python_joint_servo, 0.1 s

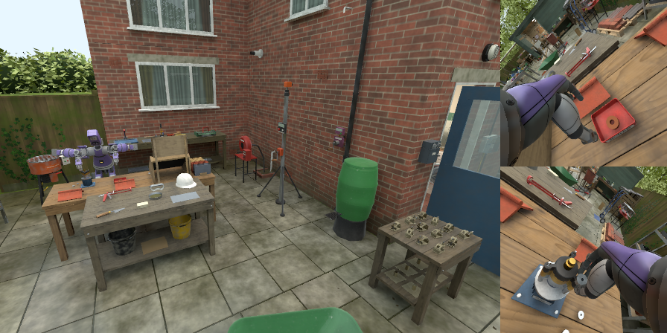R joints 149 59 -105 129 70 -75 72, 492 -177 978, 1 0 -100, 100 1 1, 22, tips 16 28 125, 24 64 126, 6 64 126, -10 41 66. L joints 138 66 -87 127 69 -85 60, 495 231 1004, 3 9 -100, -100 -1 -3, 49, tips 15 -3 124, 15 -90 125, 6 -44 74, -10 -40 66. Torso joints 335. Base. Camera 4045 544 2097, -85 40 -34, 42 91 1
right.servo_j([2.598, 1.035, -1.825, 2.244, 1.221, -1.310, 1.259])
right.gripper.move(0.022)
right.move_thumb(0.016, 0.028, 0.125)
right.move_index(0.024, 0.064, 0.126)
right.move_middle(0.006, 0.064, 0.126)
right.move_ring(-0.010, 0.041, 0.066)
left.servo_j([2.404, 1.153, -1.516, 2.221, 1.202, -1.484, 1.045])
left.gripper.move(0.049)
left.move_thumb(0.015, -0.003, 0.124)
left.move_index(0.015, -0.090, 0.125)
left.move_middle(0.006, -0.044, 0.074)
left.move_ring(-0.010, -0.040, 0.066)
torso.move(0.335)
base.move(0.000, 0.000, 0.000)

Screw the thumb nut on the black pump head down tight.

right.servo_j([2.588, 0.940, -1.814, 2.234, 1.205, -1.496, 1.570])
right.gripper.move(0.004)
right.move_thumb(0.017, 0.043, 0.121)
right.move_index(0.023, 0.060, 0.124)
right.move_middle(0.006, 0.059, 0.123)
right.move_ring(-0.010, 0.041, 0.063)
left.servo_j([2.403, 1.153, -1.517, 2.220, 1.202, -1.483, 1.044])
left.move_index(0.015, -0.091, 0.125)
